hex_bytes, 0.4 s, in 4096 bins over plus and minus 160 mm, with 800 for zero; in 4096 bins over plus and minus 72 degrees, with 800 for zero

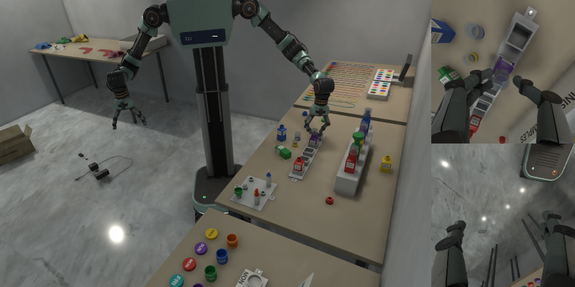R -493 675 1262, 0 100 0, 98 0 19, 126, tips 0 -75 146, 12 74 147, -12 74 147. L 426 790 1251, -6 100 1, 99 6 -14, 33, tips 0 25 145, 12 -25 147, -12 -24 147. Base. Camera 897, -5 55 83, 100 9 0

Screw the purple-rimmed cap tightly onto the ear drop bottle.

8008008008008008000008008008008008008008008008008197FD8018047B12D5BCA800800800800800800800800800800800800
